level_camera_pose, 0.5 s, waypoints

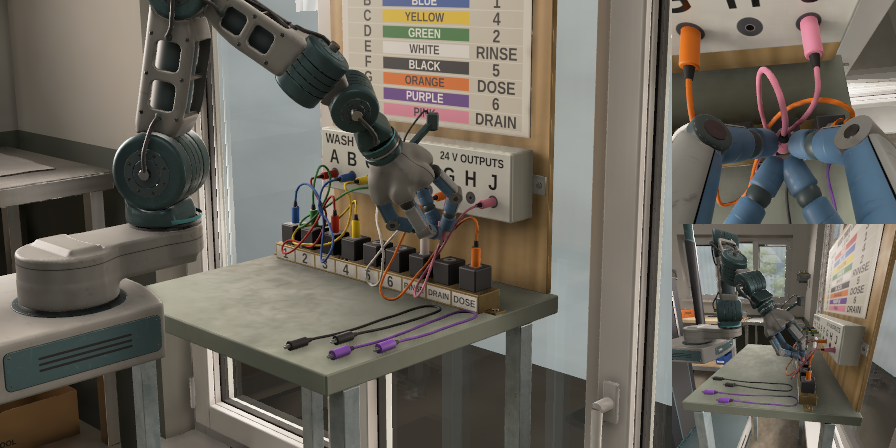R 142 401 1668, 48 80 37, -3 43 -90, 9, tips 0 -18 155, 17 0 155, 0 9 152, -10 0 153. Base. Camera 523, -1 23 97, 100 2 0
R536600667548580537497543410009t500500500i500500500m500500500r500500500 B500500500

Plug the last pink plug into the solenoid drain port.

R538604669551577539500546411000t500503499i494500497
